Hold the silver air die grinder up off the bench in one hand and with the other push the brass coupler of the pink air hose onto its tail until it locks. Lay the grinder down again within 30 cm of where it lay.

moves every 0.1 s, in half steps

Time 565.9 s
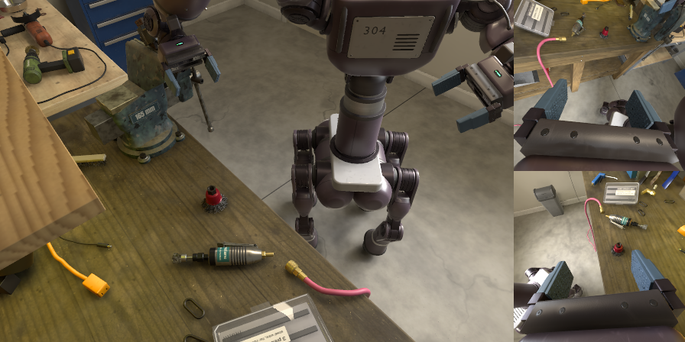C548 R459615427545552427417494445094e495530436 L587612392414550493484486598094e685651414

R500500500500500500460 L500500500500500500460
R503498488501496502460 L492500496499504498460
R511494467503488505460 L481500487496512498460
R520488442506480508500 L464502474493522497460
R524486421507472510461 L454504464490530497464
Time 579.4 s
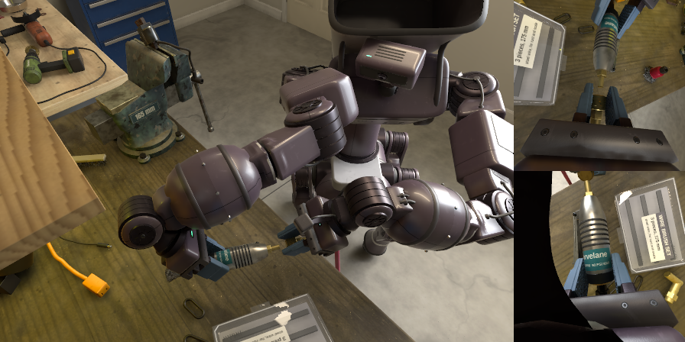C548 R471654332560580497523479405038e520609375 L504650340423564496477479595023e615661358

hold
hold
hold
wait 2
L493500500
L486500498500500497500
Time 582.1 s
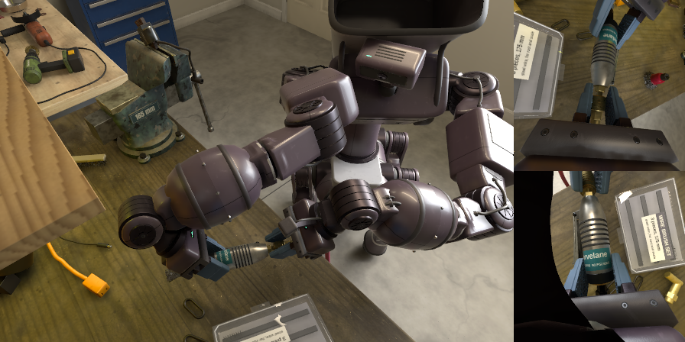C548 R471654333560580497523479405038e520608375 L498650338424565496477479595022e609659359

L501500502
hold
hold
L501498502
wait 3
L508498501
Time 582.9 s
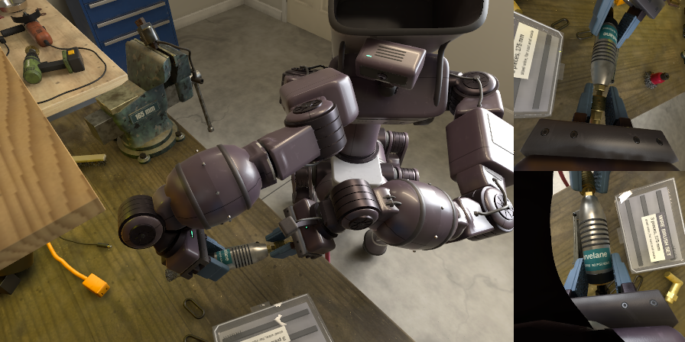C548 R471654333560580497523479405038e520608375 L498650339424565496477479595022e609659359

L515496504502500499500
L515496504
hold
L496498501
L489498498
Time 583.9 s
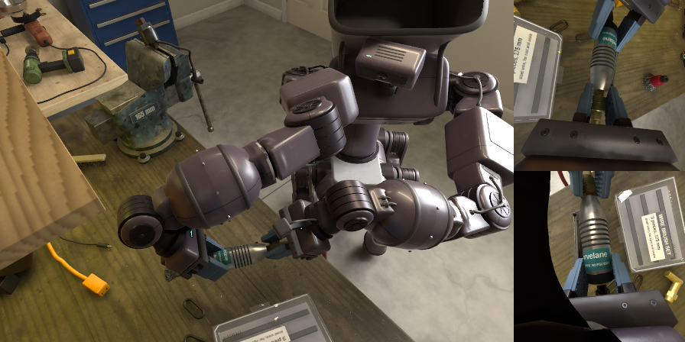C548 R471654333560580496523479405038e520608375 L496650338425566497477479595022e606657360

L477498495500498500500
L472498495
L471500494
L474500494
hold
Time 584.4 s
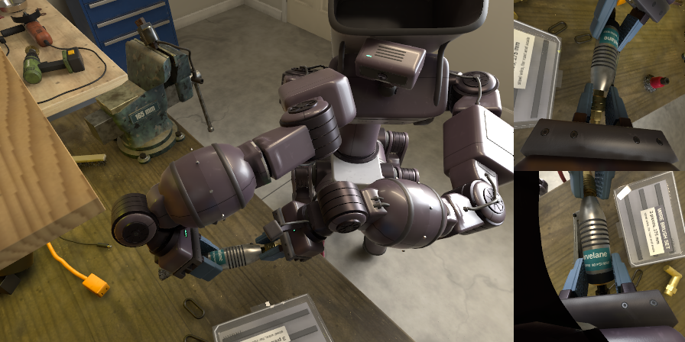C548 R468653332559581495522479405038e518608375 L493650337426567498478479595023e603655361

L480498497
hold
L490498500
L501498502
L510500503
L513498505
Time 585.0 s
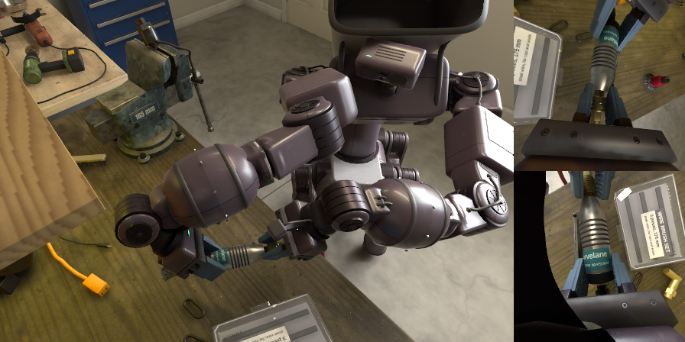C548 R470653332559580496523479405038e519608375 L495650338426567497477479595022e605656360

L516498506
L521496505
L518496504
hold
hold
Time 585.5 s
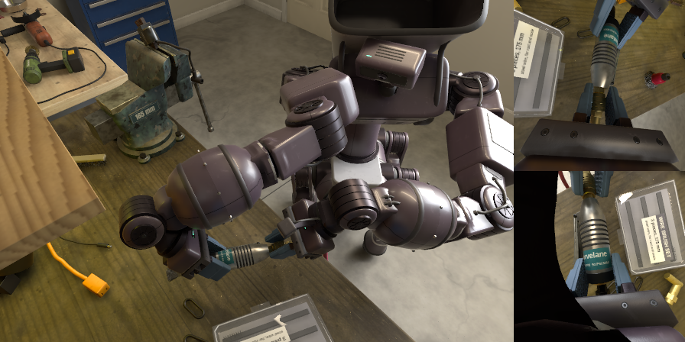C548 R472653333560580497524479405038e520608375 L498651338425566496476479595022e609658359

hold
hold
hold
hold
hold
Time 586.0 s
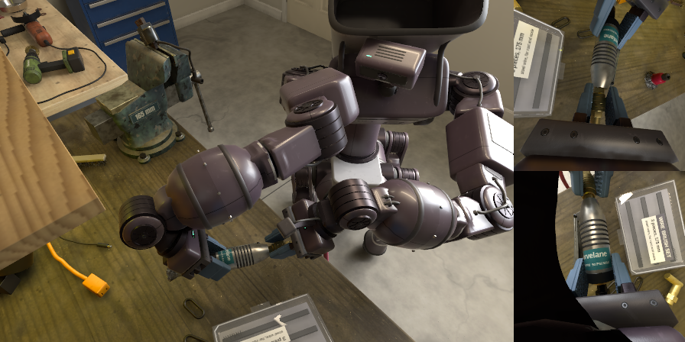C548 R472653333561580497524479405038e520608375 L498651338425566496476479595022e609658359

hold
R491506511502506499500 L496506508501506502500
R487516527503512500500 L485518513504512502500
R484526539506518501500 L484528522506518501500
R483530544507520500500e507502500 L490530527507520500500
R486532549508520497500e503500500 L492532530509520499500
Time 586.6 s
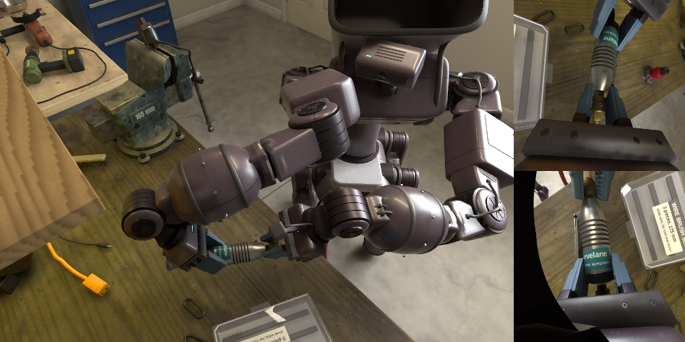C548 R470658338560580494515481403038e522609374 L495655341425565504485477596022e606662361

R483534549508520497500 L489534530508520497500
R486538539506516498500 L492538523508516497500
R491542526504512499500 L496544515506512498500
R497540512 L500542507
R496532505 L501534504
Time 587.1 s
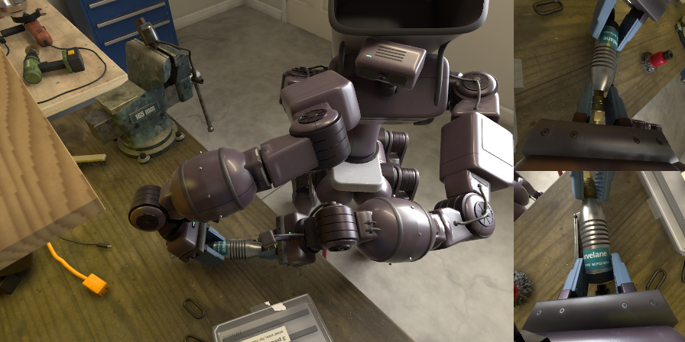C548 R468669347560579490501487401038e522613373 L493666347427566518498472596022e604668363

R498516501 L501518502
L503506500
R498498501
hold
hold
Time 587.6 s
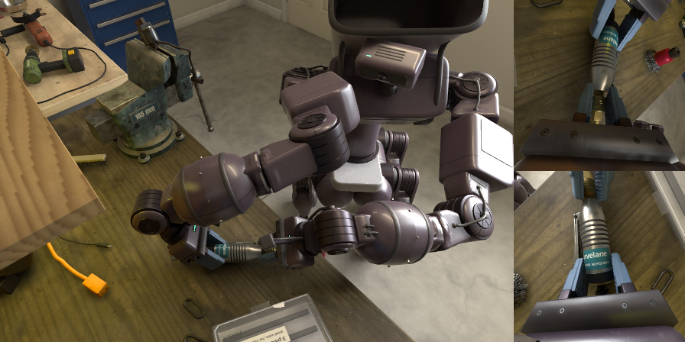C548 R467671348560579490501487401038e522615372 L493669347427566518498472596022e604669363

hold
hold
hold
hold
hold
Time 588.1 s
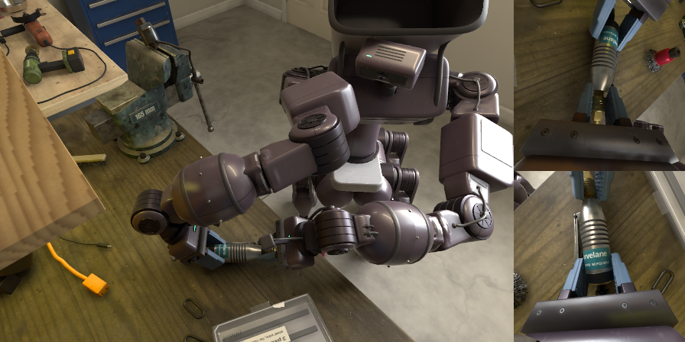C548 R467672348560579490501487401038e522615372 L493669347427566518498472596022e604669363

hold
R498496501502500499500 L503498500500500500522
R498498501503500500500
R498502501507500500500
R498504501512500499500
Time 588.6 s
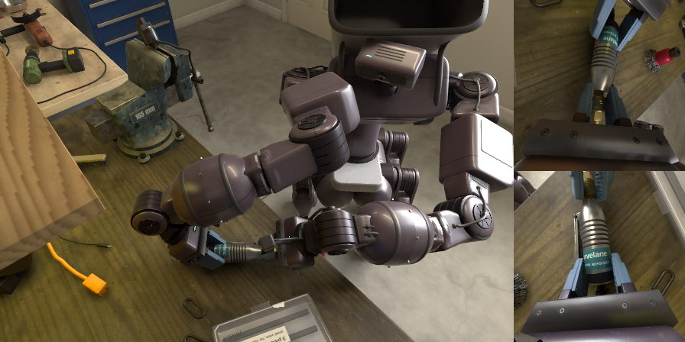C548 R467672348560580491501488401038e522615372 L493669347426565518498471596028e604669363

R500506500516500498500 L504496499
R503504500515500497500e493508497 L506494498
R501504502512500496500e490500500 L513488498
R500500500509500496500e488490504 L515486497
R500500500 L512490499
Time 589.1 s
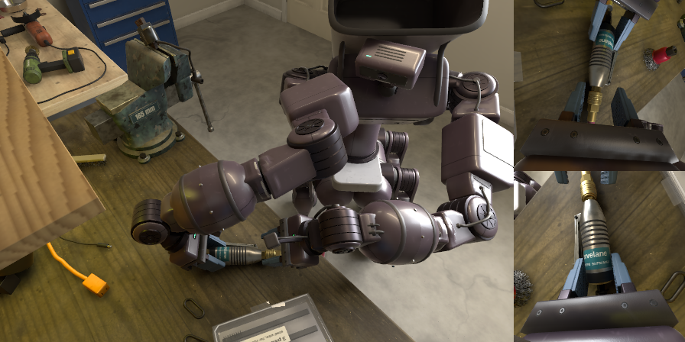C548 R467674348560580500501499400038e521617372 L495667346427566518498472596044e606669362

R500500500503500498500
hold
hold
hold
R501500502500500503510 L518482494500500500512
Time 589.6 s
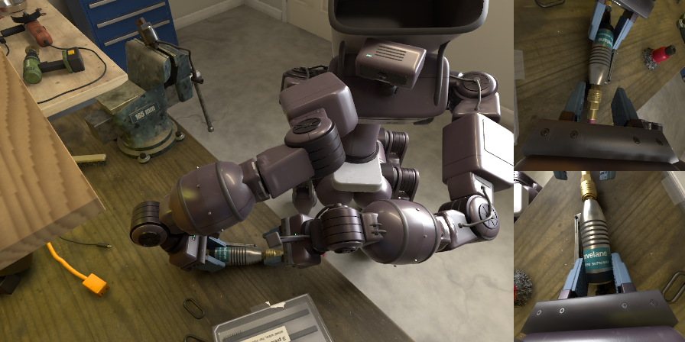C548 R467674348561579501501500400038e520617372 L496666347427566518498472596044e607669362

R501500502501500502507 L537464490
L559446487
L572440490
R500498500 L583432492e559484482
R502490499 L589428497
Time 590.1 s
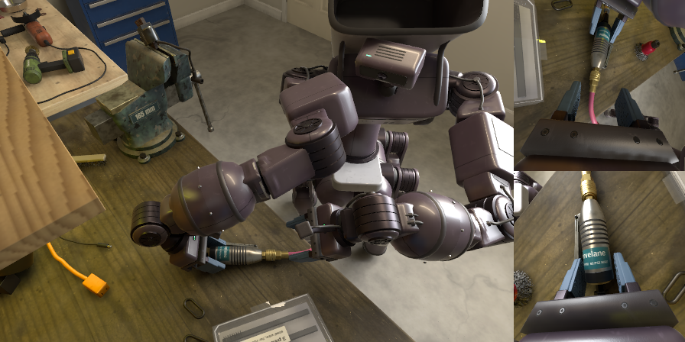C548 R467674348561580501501501400045e520617372 L510654344427566518498472596056e618665358

R497474500 L589432500
R496454498e497472510 L584436501
R492430496e490460514 L567448501
R489414491e486454518 L546462502
R482410481e474450521 L523482501
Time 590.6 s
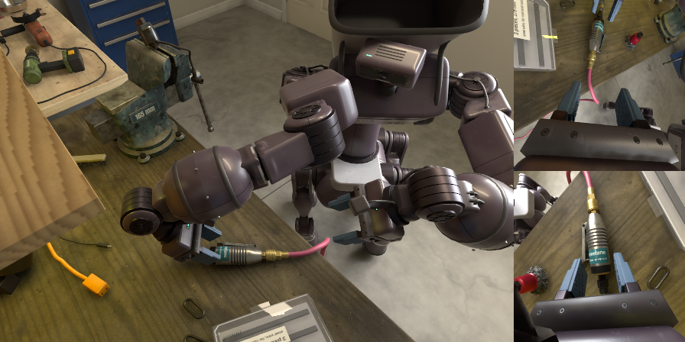C548 R466661347560580501501501400045e519610374 L529639344426565518498472596056e631660355

R477416475e461448525
R479432478e461452525 L500500500
R485452486e472466520
R494476492e487484509
R498490494498500501500e498494504 L500500500
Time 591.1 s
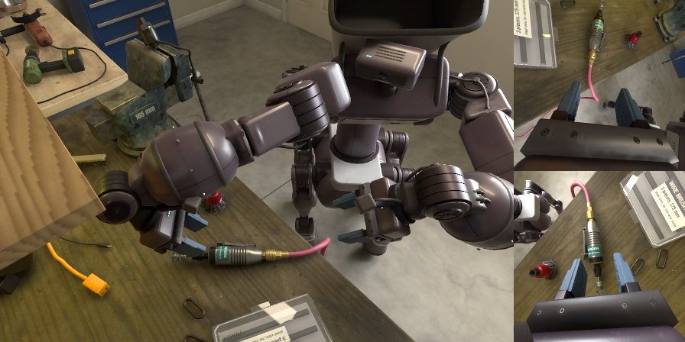C548 R462646342561580501501501400045e512600379 L530639344427565518498472596056e631660355

Re500498500
R500500500
hold
hold
hold
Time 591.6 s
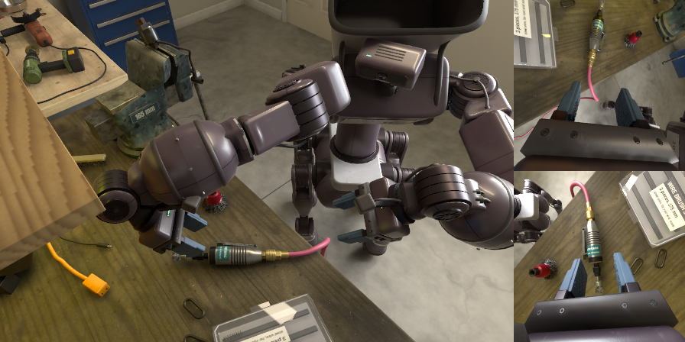C548 R462646342560580501501500400045e512600379 L530639344427566518498472596056e631660355

R500500500
hold
hold
hold
hold
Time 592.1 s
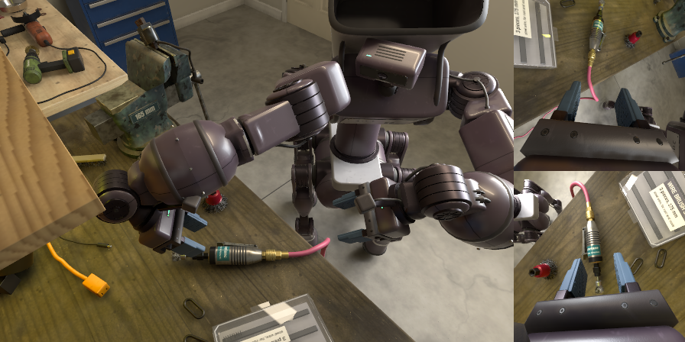C548 R462646342560580501501500400045e512600379 L530639344427566518498472596056e631660355

done
